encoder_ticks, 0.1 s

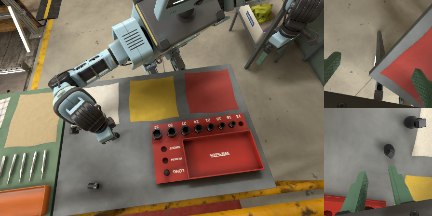R joints 3 84 58 111 -84 115 -66, 367 -523 124, 0 2 -100, -100 8 0, 33. L joints 155 46 -95 104 -65 101 -120, 477 222 202, 0 0 -100, 0 -100 0, 110. Torso joints 277. Base. Camera 655 -416 775, -37 18 -91, 55 84 -6
2079,3007,2706,3316,1092,3355,1294,33,3816,2567,969,3237,1308,3197,687,110,277,0,0,2048

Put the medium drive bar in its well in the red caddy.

1971,2997,2814,3320,1093,3357,1283,33,3815,2568,969,3237,1307,3196,687,110,278,0,0,2048
